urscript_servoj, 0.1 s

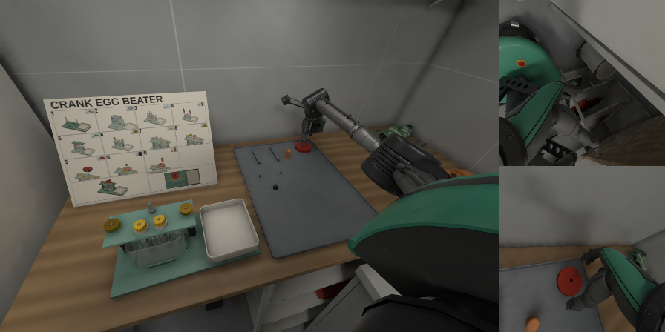R joints 59 57 -40 49 36 -67 50, 558 -656 920, -2 0 -100, 48 -88 -1, 88, tips 15 -4 124, 24 99 125, 6 98 125, -9 40 66, -21 39 59. L joints -23 17 16 81 94 -74 60, 276 231 693, 37 -91 18, -12 15 98, 96, tips 15 12 123, 21 -106 124, 4 -106 125, -13 -107 122, -28 -104 102. Torso joints 287. Base. Head -34 36. Camera 109 -49 1352, 62 -45 -64, -56 -83 5
servoj([1.0243, 0.9909, -0.6963, 0.8604, 0.6282, -1.1642, 0.8757]) # right
rq_move(21) # right
set_thumb([0.015, -0.004, 0.124]) # right
set_index([0.024, 0.099, 0.125]) # right
set_middle([0.006, 0.098, 0.125]) # right
set_ring([-0.009, 0.040, 0.066]) # right
set_little([-0.021, 0.039, 0.059]) # right
servoj([-0.4050, 0.2921, 0.2717, 1.4169, 1.6401, -1.2892, 1.0512]) # left
rq_move(0) # left
set_thumb([0.015, 0.012, 0.123]) # left
set_index([0.021, -0.106, 0.124]) # left
set_middle([0.004, -0.106, 0.125]) # left
set_ring([-0.013, -0.107, 0.122]) # left
set_little([-0.028, -0.104, 0.102]) # left
set_torso([0.287])
set_base([0.000, 0.000, 0.0000])
set_head([-0.5918, 0.6296])

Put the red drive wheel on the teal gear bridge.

servoj([1.0430, 0.9753, -0.7007, 0.8284, 0.6126, -1.1559, 0.8688]) # right
rq_move(22) # right
set_thumb([0.015, -0.005, 0.124]) # right
set_index([0.024, 0.098, 0.125]) # right
